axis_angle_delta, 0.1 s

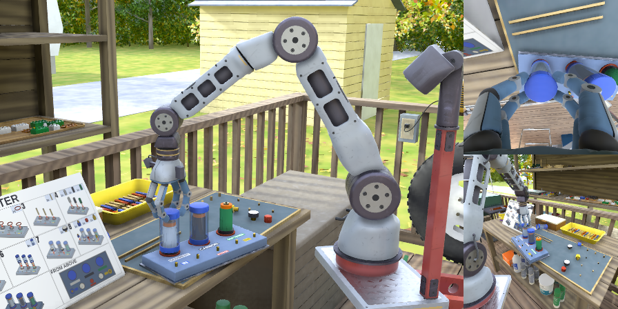R 813 -152 158, 0 -1 -100, -77 -63 1, 36, tips 18 -26 146, 18 26 146, -18 27 146, -18 -27 146. Base. Camera 914 1265 670, -18 -95 -24, -98 18 1

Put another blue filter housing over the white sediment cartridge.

rotation: 0.00 0.00 -1.00 27.5; gripper: 2.3; thumb: 0.0 -0.1 0.0; index: 0.0 0.0 0.1; middle: 0.0 0.0 0.1; ring: 0.0 -0.1 0.0
base: 0.0 0.0 0.0
